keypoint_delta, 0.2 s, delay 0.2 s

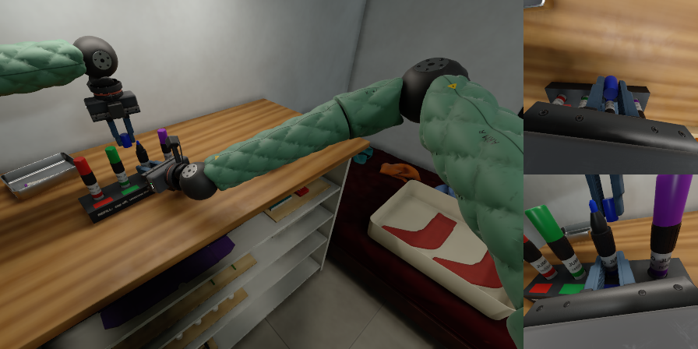R -315 380 546, -84 17 52, 52 -1 85, 20. L -378 327 603, 0 100 -1, 80 0 60, 22. Base. Camera 437, 0 60 80, 100 0 0

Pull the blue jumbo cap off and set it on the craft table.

R500500500511499516490499482 L494575503482501490518501516 B500500500
